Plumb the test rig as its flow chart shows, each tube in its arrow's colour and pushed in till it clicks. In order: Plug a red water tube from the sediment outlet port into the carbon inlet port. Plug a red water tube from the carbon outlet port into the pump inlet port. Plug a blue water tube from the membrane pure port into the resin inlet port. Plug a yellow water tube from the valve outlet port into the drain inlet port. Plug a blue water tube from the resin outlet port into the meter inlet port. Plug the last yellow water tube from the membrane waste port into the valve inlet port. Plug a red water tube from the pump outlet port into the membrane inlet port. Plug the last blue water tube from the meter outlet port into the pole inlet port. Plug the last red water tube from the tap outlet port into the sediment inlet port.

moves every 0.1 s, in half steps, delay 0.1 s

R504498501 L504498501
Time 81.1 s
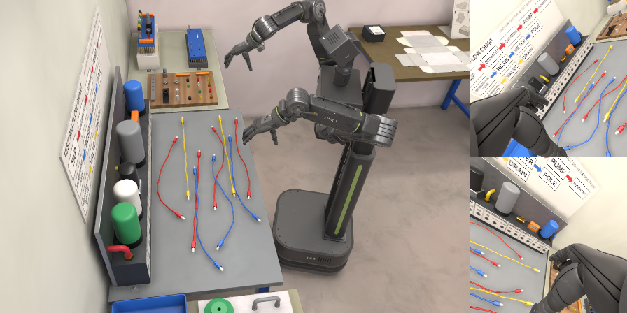C544 R513715607500600500401500517080t513490603i518589604m503590605r489590602l476588586e588677659 L531718499500600500599500484081t513510603i518411604m503410605r489410602l476412586e624699493

Lm500501500
Li498500500m500516499r500509501l500502501
Li497500500m500537488r500536496l502520506
Li496500500m501548468r502554473l505545497
Li497500500m502537463r502546457l506553474
Li498500500m502518471r502523461l504535460
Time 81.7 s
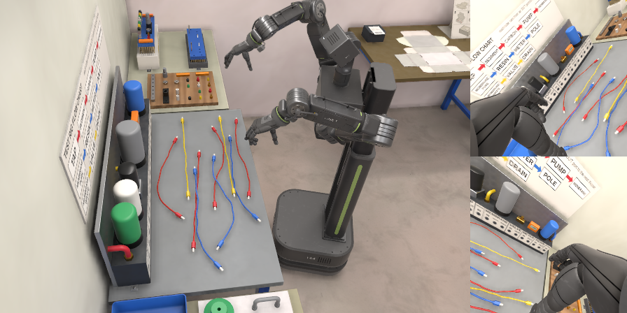C544 R513715607500600500401500517080t513490603i518589604m503590605r489590602l476588586e588677659 L531718499500600500599500484066t513510603i514411604m504454586r490455590l479444590e624699493

Lm501505487l502513467
Lm500502494r500500493l500499485
Lm500500496l500499496
Rm500499500 Lr500500498
Ri498500500m500484499r500491501l500498501 Lr500500498l500500499
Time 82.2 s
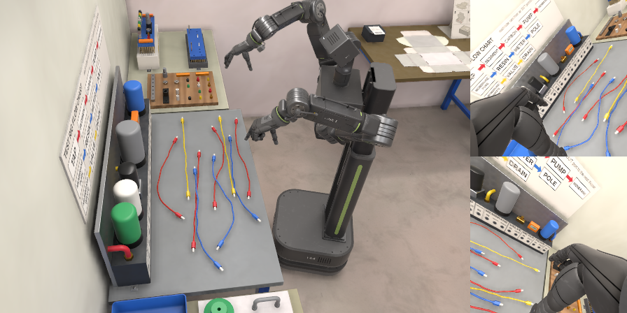C544 R513715607500600500401500517080t513490603i518589604m503590605r489590602l476588586e588677659 L531718499500600500599500484061t513511603i513411604m505464563r491467558l482467551e624699493

Ri496500500m500463488r500464495l502480506
Ri496500500m501452468r502446473l505455497
Ri497500500m502463463r502455456l506447474 Lr500500499
Rm502482471l504465460 Ll501500499
Rm501495487 Lr500499499
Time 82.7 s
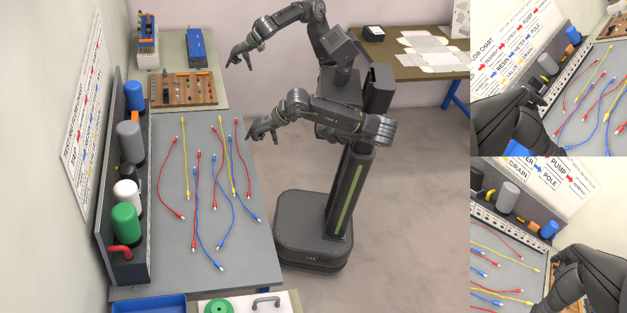C544 R513715607500600500401500517061t513490603i514589604m505539573r491534570l481536576e588677659 L531718499500600500599500484061t513511603i513411604m505463563r491467556l482467551e624699493

Rm500498494l500501485
Rm500500496r500500498l500500496
R501494503r500500496l500500498 L501494503
R501482503e498482499 L501480503e498482499
R503464503r500500498e498464499 L503462503e500464500
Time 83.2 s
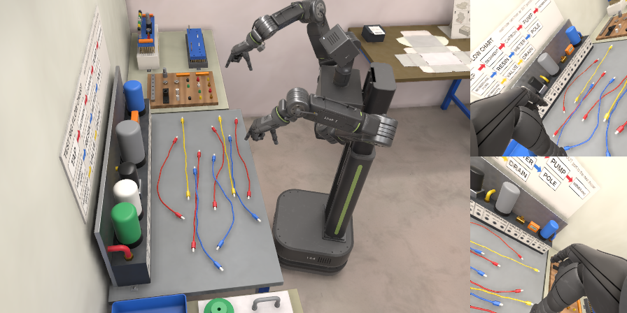C544 R513715607500600500401500517061t513489603i513589604m505537563r491533557l482533551e588677659 L531717499500600500599500484061t513511603i513411604m505463563r492466556l482467550e624699493

R504446501r500500499e500450500 L504444501e500450500
R504434501e499446497 L504434501e497444501
R504436501e499446497 L504436501e497444501
R503442503e499446497 L501442503e498446499
R503446503e500446500 L501446503e498448499
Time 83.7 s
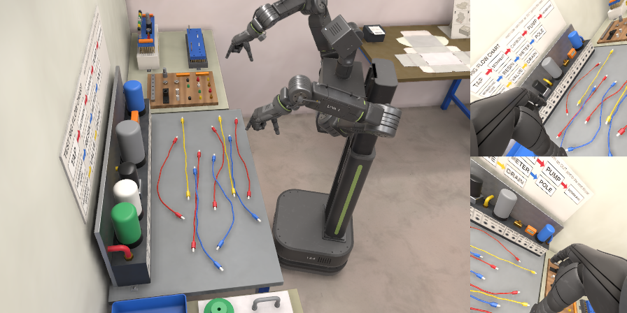C544 R513703607500600500401500517061t513489603i513589604m505537563r491533556l482533550e588667659 L531706499500600500599500484061t513511603i513411604m505463563r492466556l482467550e623689493

R503452503e500446500 L501452503e501450498
R504468501e500456500 L504466501e503460497
R504484501
hold
hold
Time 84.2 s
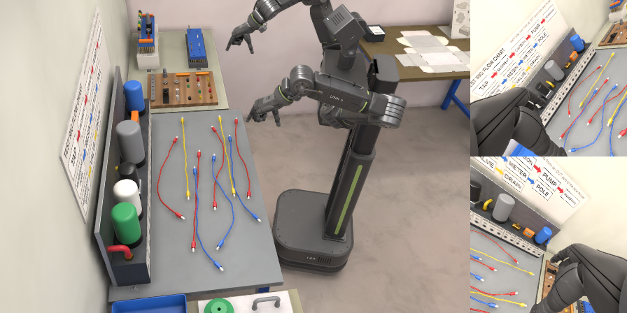C544 R513696607500600500401500517061t513489603i513589604m505537563r491533556l482533550e588657659 L531698499500600500599500484061t513511603i513411604m505463563r492466556l482467550e624679493

hold
B499503503
B497512511
B494524522
B490534531
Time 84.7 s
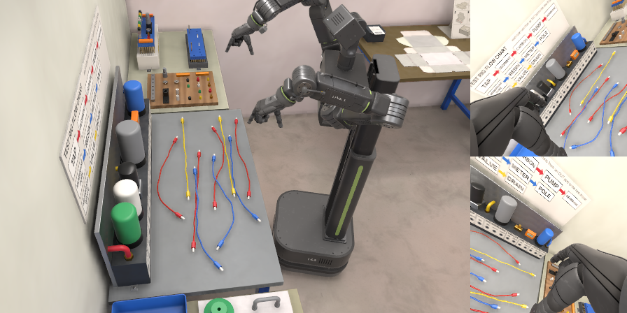C544 R513696603500600499401501514061t513489603i513589604m505537563r491533556l482533550e588657656 L534698495500600499599499486061t513511603i513411604m505463563r492466556l482467550e625679491

B487542539
B486548545
B485552547
B484551547
B485548545
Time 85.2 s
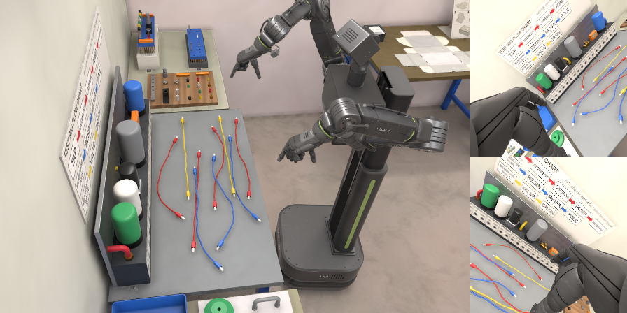C544 R519696556500600500400500498061t513489603i513589604m505537563r491533556l482533550e584657625 L556699453500600500600500502061t513511603i513411604m505463563r491466556l482467550e646679467

B488542540
B490535532
B493525523
B496513512
hold
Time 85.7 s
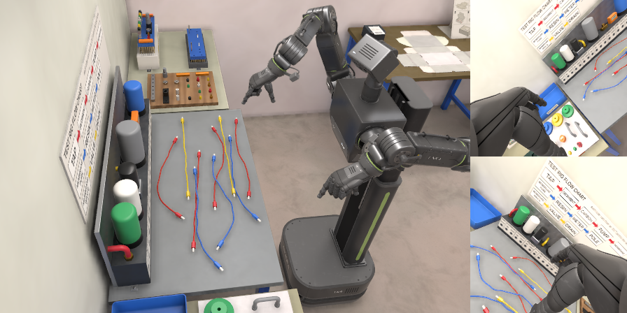C544 R529696522500600501401500486061t513489603i513589604m505537563r491533556l482533550e584657597 L579699425500600501599500514061t513511603i513411604m505463563r491466556l482467550e667679449

hold
hold
hold
hold
hold
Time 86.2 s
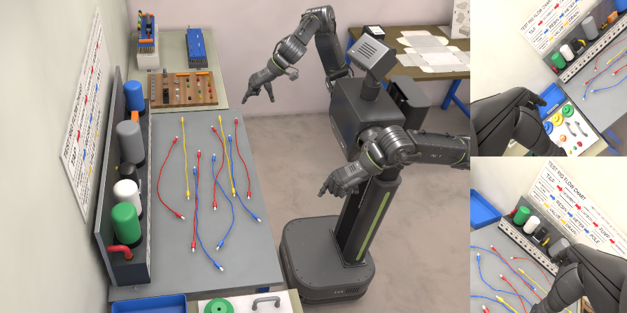C544 R528696524500600500401500486061t513489603i513589604m505537563r491533556l482533550e584657596 L578698426500600500599500514061t513511603i513411604m505463563r491466556l482467550e668679448

hold
hold
hold
hold
hold
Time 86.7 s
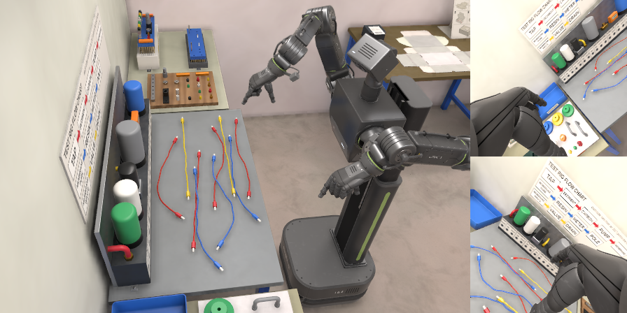C544 R528696523500600500401500486061t513489603i513589604m505537563r491533556l482533550e584657596 L578698426500600500599500514061t513511603i513411604m505463563r491466556l482467550e668679448

hold
L503502497502498501500
L502514486504496501500
L501532466507492503500e499532471
L498558445514488503500e495552455
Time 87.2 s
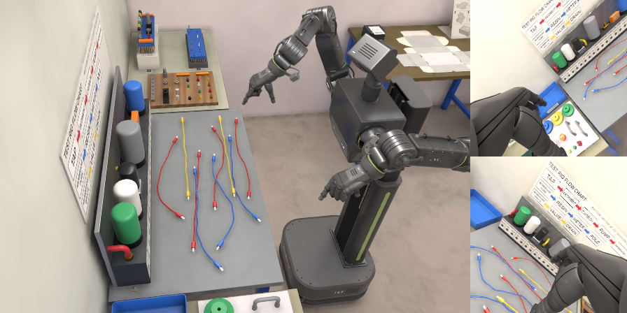C544 R528696523500600500401500486061t513489603i513589604m505537563r491533556l482533550e584657595 L578700424500600502599500516061t513511603i513411604m505463563r491466556l482467550e668680447

L490586427518482503500e488574439
L478616420523480501500e478590431
L462646422525480497500e463604425
L441674437526482493500e443620421
L416698462523486490500e420628425
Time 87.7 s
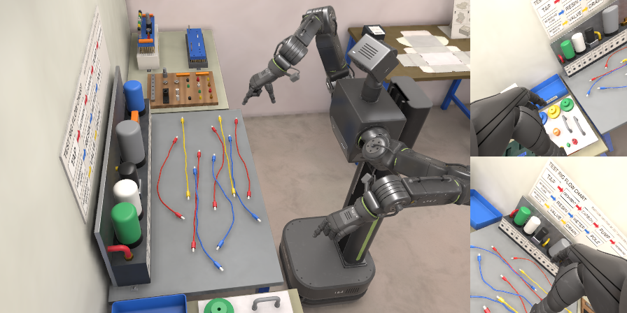C544 R528696523500600500401500486061t513489603i513589604m505537563r491533556l482533550e584657595 L574722408498598518596497528061t513511603i513411604m505463562r491466556l482467550e665695435

L388712494519492484500e396636432
L363716531510500480500e368630443
L341706569500508478500
Re501500498 L326688605489516478500e323598485
L321662633477524482500e308576507
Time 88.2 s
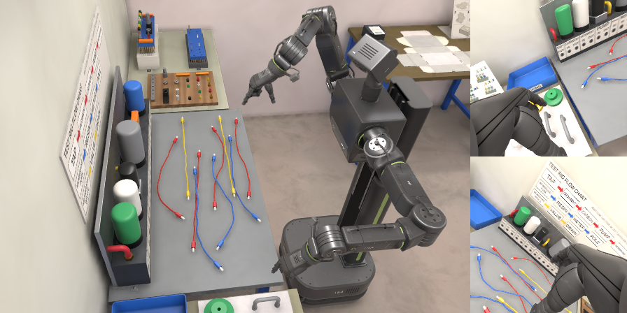C544 R528696523500600500401500486061t513489603i513589604m505537563r491533556l482533550e584657596 L548766411510595528594481529061t513511603i513411604m505463562r491466556l482467550e642722421

L322626653462530487500e305548529
L330590660451536493500e308520550
L340554658443538503500e318498567
L353524650438540510500e334482580
L367498636438538516500e353464587
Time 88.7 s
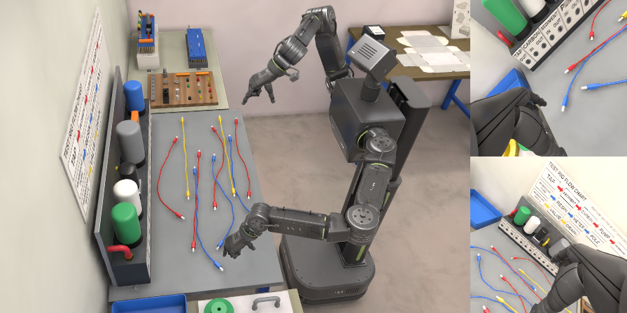C544 R528696523500600500401500486061t513489603i513589604m505537563r491533556l482533550e585657596 L512790441521598497597479512061t513511603i513411604m505463562r491466556l482467550e602733427

L382478623438538520500e373456591
L397464605443534524500e398454588
L415456589449530525500e420454580
L434456573457526521500e440460569
L452462556467520517500e456468556
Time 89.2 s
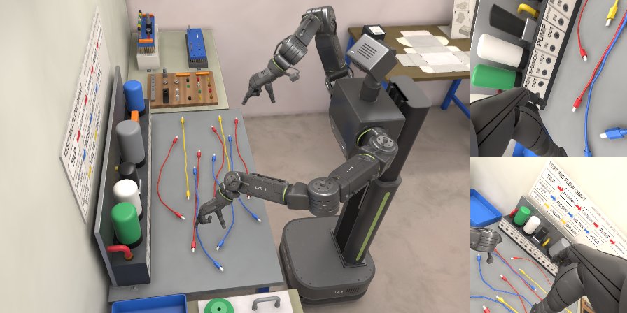C544 R528696523500600500401500486061t513489603i513589604m505537563r491533556l482533550e585657595 L489785462502589454600495493061t513511603i513411604m505463562r491466556l482467550e577724445

L470472537478514513500e472478538
L485484520
L494492509
hold
hold
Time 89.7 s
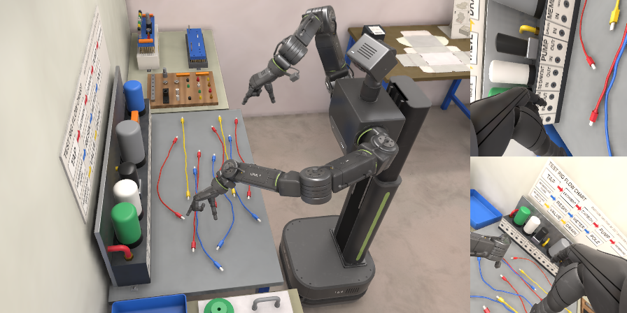C544 R528696523500600500401500486061t513489603i513589604m505537563r491533556l482533550e585657595 L483781468492582443599500486061t513511603i513411604m505463562r491466556l482467550e571720453

hold
hold
hold
L505496504
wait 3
R496510505502500501500t500502500i500499500 L502500501t500499500i500502500
R490522509504498501500t500507501i500494501 L501502503t500493501i500507501
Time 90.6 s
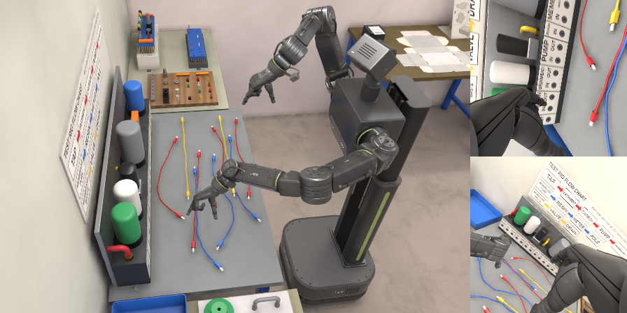C544 R528696523500600500401500486061t513489603i513589604m505537563r491533556l482533550e585657595 L483780468492582443599500485061t513511603i513411604m505463562r491466556l482467550e571719453

R477548514507498503500t500512501i500488501e467516506 L499508502t500489501i500511501
R464570520510496502500t500515501i500484501e456524508 L497514501t500485501i500515501
R453590526514494503500t500513500i500486500e441534508 L496518500t500487500i500514500
R446602528516494504500t500512500i500487500e437540507 L493522501t500488500i500513500
R443608529517494505500t500513500i500488500e436542502 L493522501t500487500i500512500
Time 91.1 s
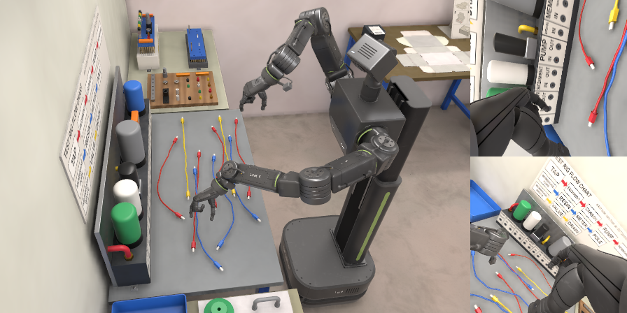C544 R522707526499600506401500484037t513505605i513572605m505537563r491533556l482533550e579660597 L482783468492582443599500485038t513496605i513427605m505463562r491466556l482467550e571721453

R443612529517494505500t500513500i500488500e433550501 L496522500t500487500i500512500
R445612530517494505500t500510500i500493500e429560504 L496520500t500490500i500507500
R445612530517494507500t500507500i500496500e430566502 L496522500t500492500i500505500
R443612529517494507500t500503500i500497500e431572500 L493522501t500497500i500503500
R443612529517492505500e434574497 L494522500t500501500i499500500
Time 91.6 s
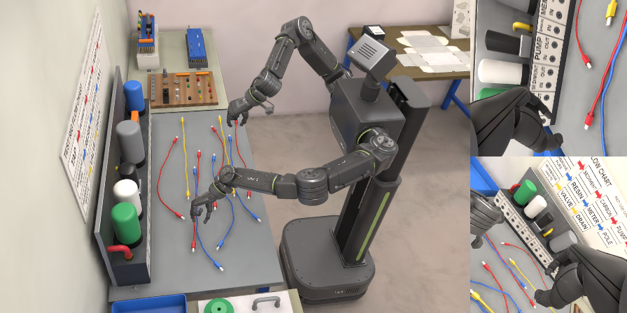C544 R510730532495598519402499479015t513520605i513559605m505537562r491533556l482533550e565671598 L481788468492582443599500485015t513480605i513441605m505463562r491466556l482467550e569724455

R443612529517492505500t501511497i501487497m500500498r500501498l501500499e437580496 L496522500t500493498i500509498m500500499r500500499
R442612531519494506500t500504499i500496499m500500499r500501500l501500500e442582494 L496522500t500499500i500501500m499500500r500501500
R442612531519494507500t501513497i501489497m500500498r500500498l501500498e446588495 L496520500t500491498i501508498m500500499r500500499
R442612531517494507500t499495501i499506501m500500501r500500501l500500501e449592492 L496520500t500502501i500497501m500500501r500500501
R443612529517494507500i499506502e455598495 L494522500
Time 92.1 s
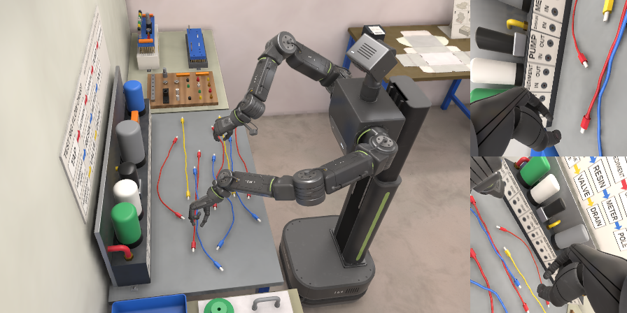C544 R497754538491594532403499474002t513528603i514550604m505537561r491534555l482533550e552687597 L479793467492582443599500485008t513476604i513447605m505463562r492467555l482467550e568727457

R443612529517492505500t499492502l500500501e459604494 L494522500
R443612529517492505500e464610494 L494522500
R441612528517492507500e470616494 L496522500
R443612529517494507500e477620488 L496522500r500500499
R443612529517494507500e485620483 L495520502
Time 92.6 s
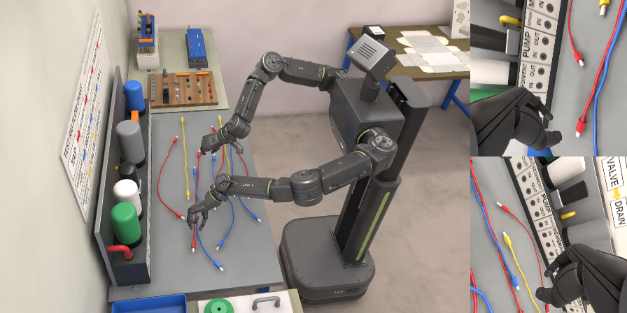C544 R484778544486589543405500469011t512523605i513556606m505537562r491534556l482533550e543709596 L477798467492582443599500486011t513477605i513444605m505463563r492466556l482467550e567730459

R448604528517494507500e493612480 L496518500e493514517
R453594526515494506500e500604478 L496518500e493518517
R464570520511496504500e505582478 L497512501
R477546514507496503500e504556480 L499508502
R488522508e503528486
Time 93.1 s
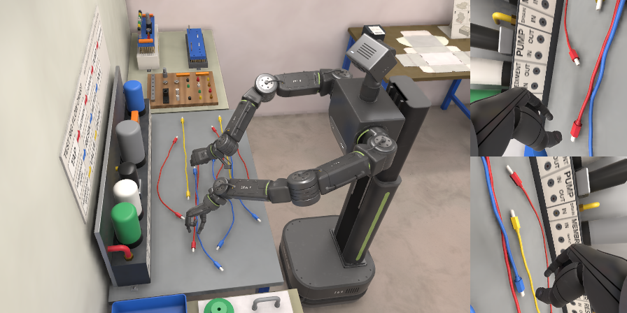C544 R473800550481583552406500466011t512523605i513556606m505537562r491534556l482533550e542731593 L476802467492582443599500485011t513478605i513444605m505463563r492466555l482467550e565733462

hold
R501502503
hold
hold
hold
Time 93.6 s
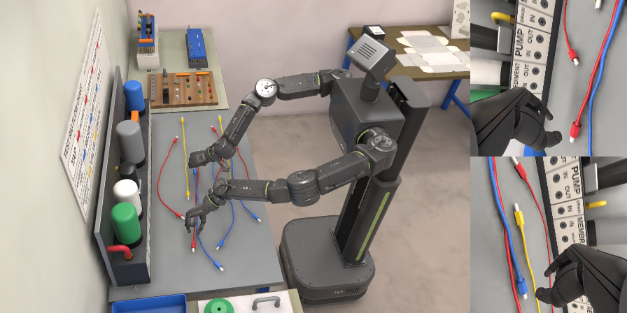C544 R471803551480582553406500465011t512523605i513556606m505537562r491534556l482533550e542734592 L475803467492582443599500485011t513478605i513444605m505463563r492466555l482467550e565734462

hold
hold
R503496503
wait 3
R502506501500502500500t500503500i500497500
R500518500t501507498i501493498r500500499
R498536499502504501500t500503500i500498500r500499500
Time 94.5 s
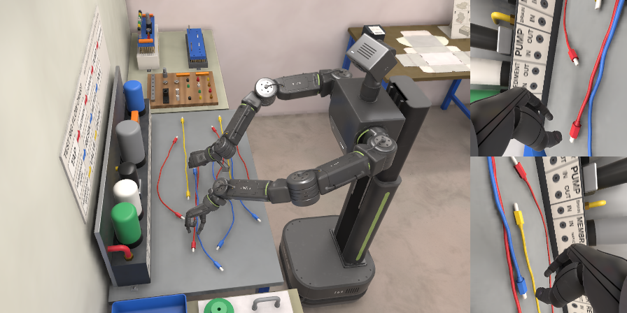C544 R471803551480582553406500465010t513523605i513555606m505537562r491534556l482533550e542734592 L475803467492582443599500485011t513478605i513444605m505463563r492466555l482467550e565734462

R496548500501506503500r500499500
R494550500r500500501
R492544499499504502500
R492534499r500501500
R496524500500502500500
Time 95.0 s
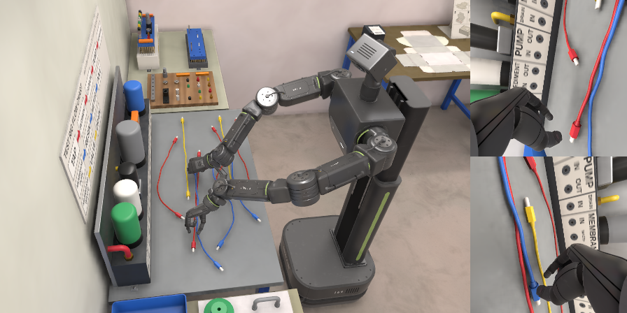C544 R469812551482582555405500468006t513526605i513553606m505537562r492533556l482533550e544742586 L475803467492582443599500485011t513478605i513444605m505463563r492466555l482467550e565734462

R498516499
R502510501
R505506504
R507506505
Rt501500500
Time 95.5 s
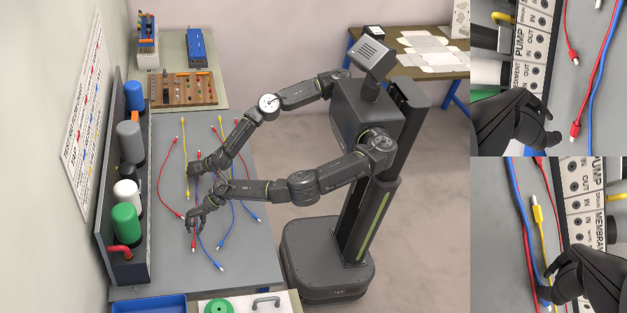C544 R468816550482582555405500469007t512526605i513553606m505537562r492534556l482533550e546746582 L476803467492582443599500485011t513478605i513444605m505463563r492466555l482467550e565734462

hold
hold
R503502503e504516500
R503504503t502499500
Rt502499500
